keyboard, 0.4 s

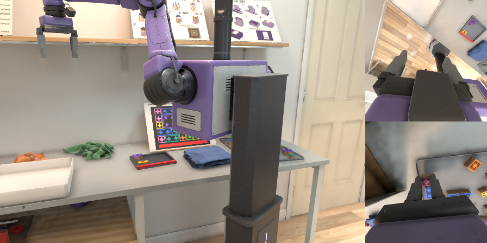R 279 468 1639, 0 100 0, 96 0 28, 24. L -429 -13 949, 0 100 0, 72 0 69, 94. Base. Camera 526, 0 23 97, 100 0 0

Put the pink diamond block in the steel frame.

R> a1 r31 s86 q1 x7
